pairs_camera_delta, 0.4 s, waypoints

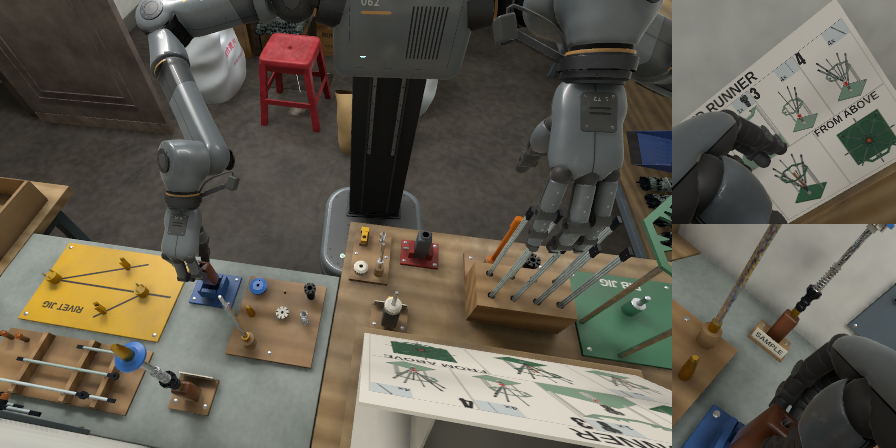R -276 87 757, 1 61 79, -14 78 -61, 17, tips 17 29 124, 25 64 125, 6 63 125, -14 43 56. L 239 -28 444, 1 58 82, 8 -81 57, 96, tips 17 13 122, 29 -106 123, 6 -107 125, -18 -107 121. Base. Camera 778, -1 -58 -82

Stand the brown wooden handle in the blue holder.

R: position x=+1 y=+13 z=+19 rotation rx=-1.2 ry=-1.9 rz=-1.8 grip=-15 thumb thumb_x=+1 thumb_y=+11 thumb_z=-3 index index_x=-1 index_y=-7 index_z=-2 middle middle_x=+0 middle_y=-6 middle_z=-2 ring ring_x=+0 ring_y=+0 ring_z=+0 | L: position x=+0 y=+0 z=+0 | base forward=+0 left=+0 turn_left=+0.0
